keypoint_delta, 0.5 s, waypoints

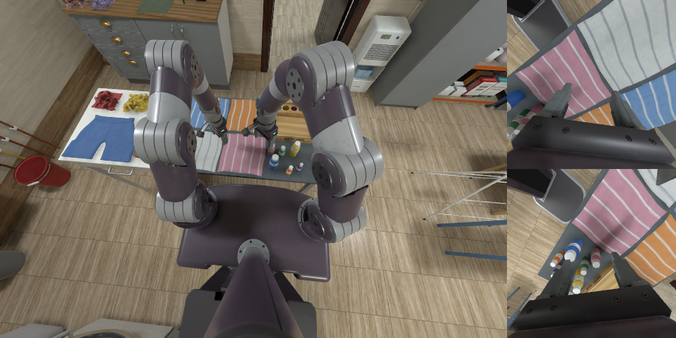R 47 659 393, 1 100 -1, -67 1 74, 71. L -166 726 452, -1 100 1, -66 -1 75, 71. Base. Camera 1710, 0 93 36, 100 0 0

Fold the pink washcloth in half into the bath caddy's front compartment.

R485538518470500490527499512 L503523499530500510472499488 B500500500
